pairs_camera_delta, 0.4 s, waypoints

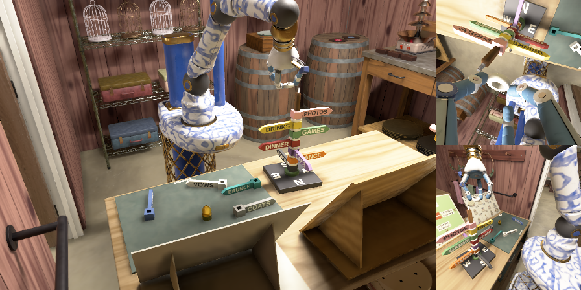R 206 -197 1069, 13 58 80, -99 13 7, 44, tips 0 -42 147, 4 5 144, -35 20 147. Base. Camera 731, -4 -88 -48

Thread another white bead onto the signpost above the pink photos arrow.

position x=+38 y=-14 z=+18 rotation rx=+5.9 ry=+9.1 rz=+6.8 grip=-4 thumb thumb_x=+0 thumb_y=+3 thumb_z=+0 index index_x=-1 index_y=-3 index_z=-1 middle middle_x=+0 middle_y=+0 middle_z=+0 | base forward=+1 left=+0 turn_left=+0.0
